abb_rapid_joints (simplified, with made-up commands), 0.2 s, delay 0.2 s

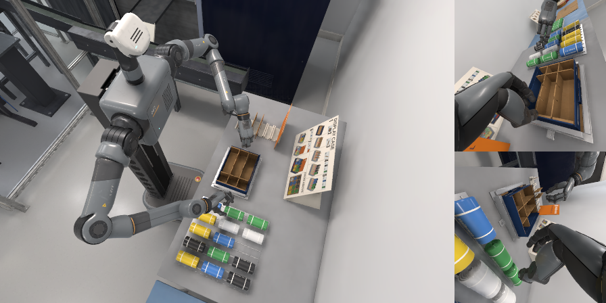R joints 3 83 -52 120 -4 -4 5, 468 -239 137, 65 -8 -76, 12 99 -1, 50, tips 17 14 124, 27 80 125, 6 80 125, -13 41 67. L joints 21 67 -54 125 52 -34 3, 462 118 142, 5 -10 -99, -54 84 -11, 16, tips 16 -31 123, 25 -63 124, 6 -63 124, -13 -40 67. Torso joints 805. Base. Camera 535 -560 1275, -11 47 -88, 97 26 2
T_ROB_R: MoveAbsJ [3.3,82.7,-51.6,120.2,-3.6,-4.4,4.8], v10, fine, tool0;
T_ROB_R: g_MoveTo 50.3;
T_ROB_R: Set_thumb [17.1,13.5,123.8];
T_ROB_R: Set_index [26.6,80.3,124.6];
T_ROB_R: Set_middle [5.6,80.4,124.7];
T_ROB_R: Set_ring [-13.1,40.7,66.8];
T_ROB_L: MoveAbsJ [21.2,67.0,-54.0,125.0,52.2,-34.4,3.4], v10, fine, tool0;
T_ROB_L: g_MoveTo 15.6;
T_ROB_L: Set_thumb [16.3,-30.9,122.9];
T_ROB_L: Set_index [25.0,-63.0,124.2];
T_ROB_L: Set_middle [5.6,-63.0,124.4];
T_ROB_L: Set_ring [-13.1,-40.0,66.7];
Set_torso [805.0];
Set_base [0.0,0.0,0.0];

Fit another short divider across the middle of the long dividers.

T_ROB_R: g_MoveTo 50.1;
T_ROB_R: Set_thumb [16.7,12.6,123.8];
T_ROB_R: Set_index [26.6,79.9,124.6];
T_ROB_R: Set_middle [5.6,80.0,124.7];
T_ROB_R: Set_ring [-13.1,40.9,66.9];
T_ROB_L: MoveAbsJ [6.0,75.6,-42.3,126.0,41.9,-29.7,20.0], v400, fine, tool0;
T_ROB_L: Set_thumb [16.3,-31.4,123.0];
T_ROB_L: Set_index [25.4,-62.6,124.3];
T_ROB_L: Set_middle [5.6,-62.7,124.4];
T_ROB_L: Set_ring [-13.1,-40.2,66.5];
